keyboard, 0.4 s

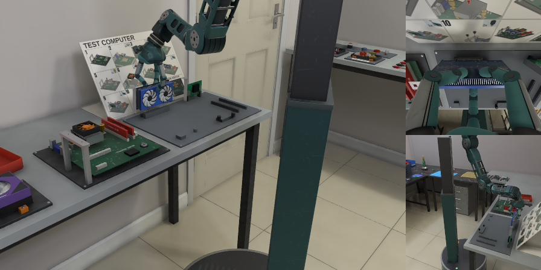R -173 472 1403, 0 100 0, 95 0 30, 31, tips 0 -22 149, 19 11 150, -24 14 152. Base. Camera 579, 1 43 90, 100 -2 0

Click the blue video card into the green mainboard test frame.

> r4 s1 x15
